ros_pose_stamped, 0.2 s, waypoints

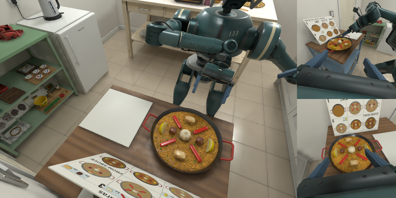R 457 31 196, 81 -6 -59, 0 -99 11, 110. L 296 321 234, 47 -82 -31, -88 -42 -22, 110. Base. Camera 939 -23 664, -60 -27 -76, -40 92 -1
right_pose: {position: {x: 0.4573, y: 0.0309, z: 0.1964}, orientation: {x: 0.890, y: 0.024, z: 0.453, w: 0.047}}
right_gripper: {position: 0.1099}
left_pose: {position: {x: 0.2962, y: 0.3212, z: 0.2343}, orientation: {x: 0.649, y: -0.484, z: 0.538, w: 0.234}}
left_gripper: {position: 0.1100}
base: {forward: 0.0000, left: 0.0000, turn_left: 0.000}

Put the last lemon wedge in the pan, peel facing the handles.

finished: true
